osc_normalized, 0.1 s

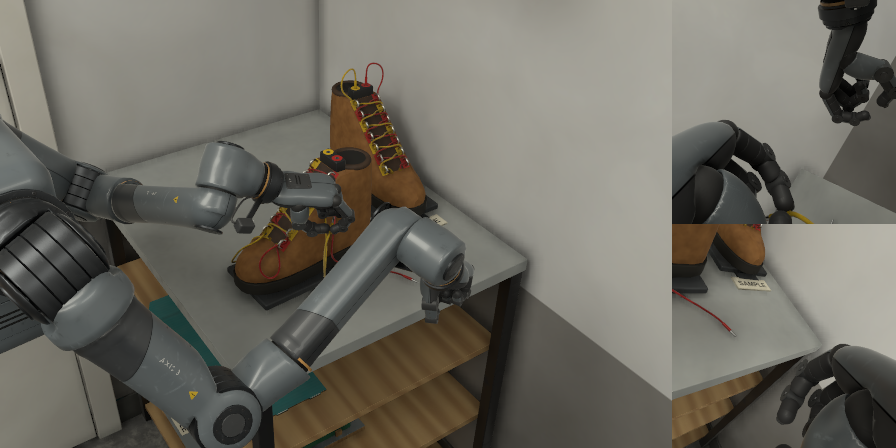R 621 -306 105, 0 0 -100, 91 42 0, 6, tips 17 30 107, 25 62 109, 6 44 75, -13 40 67. L 551 -121 189, 40 -1 -92, -79 49 -35, 0, tips 17 -37 106, 24 -52 108, 6 -45 63, -14 -43 57. Base. Camera -100 -944 951, 51 64 -58, 78 -62 0

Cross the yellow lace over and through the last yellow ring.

[0.000, 0.000, 0.000, 0.000, 0.000, 0.000, 0.87, 0.000, 0.000, 0.000, 0.000, 0.000, 0.000, 0.000, 0.000, 0.000, 0.000, 0.000, 0.000, 0.039, 0.060, 0.051, -0.129, -0.083, 0.144, 1.00, 0.000, 0.000, 0.000, 0.000, 0.000, 0.000, 0.000, 0.000, 0.000, 0.000, 0.000, 0.000, 0.000, 0.000, 0.000]
